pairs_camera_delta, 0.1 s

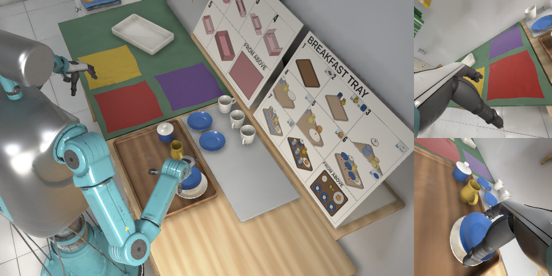R -77 144 1593, 2 62 78, 36 -73 58, 96, tips 15 -13 123, 21 105 124, 4 103 126. L -491 -213 1726, 1 64 77, -57 64 -52, 96, tips 15 12 123, 21 -106 124, 4 -106 125. Base. Camera 1392, -1 -64 -77

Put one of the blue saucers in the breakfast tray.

R: position x=-26 y=+12 z=-9 rotation rx=+0.0 ry=-0.7 rz=-0.1 grip=-9 thumb thumb_x=+0 thumb_y=+10 thumb_z=+3 index index_x=+0 index_y=-6 index_z=+2 middle middle_x=+0 middle_y=-4 middle_z=+0 | L: position x=+0 y=+0 z=+0 | base forward=+0 left=+0 turn_left=+0.0
